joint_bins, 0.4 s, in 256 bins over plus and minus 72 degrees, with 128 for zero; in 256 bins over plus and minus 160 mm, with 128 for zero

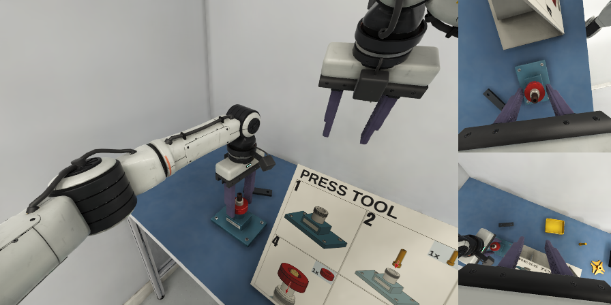R joints 108 32 -77 91 -99 107 76, 549 -182 1199, 40 -14 -90, -34 -94 0, 55. L joints 82 -3 -76 41 74 -93 92, 591 18 937, 0 0 -100, -77 64 0, 60. Torso joints 403. Base. Camera 159 8 1393, 84 8 -54, 9 -100 0

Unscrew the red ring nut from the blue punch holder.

128 128 128 128 128 128 128 110 129 129 125 129 132 129 45 120 128 128 128 128
